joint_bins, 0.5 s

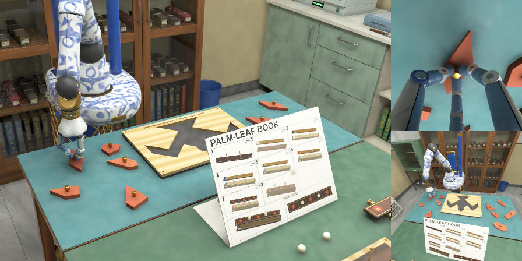R joints 26 29 -4 123 5 28 -106, 386 -189 31, 0 0 -100, 31 95 0, 10, tips 0 -13 146, 11 6 147, -11 6 146. Torso joints 534. Base. Camera 1629 -526 849, -72 48 -50, 53 85 4

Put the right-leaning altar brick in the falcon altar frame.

127 122 127 128 127 134 129 13 128 132 125 124 125 124 134 126 123 128 128 128 128
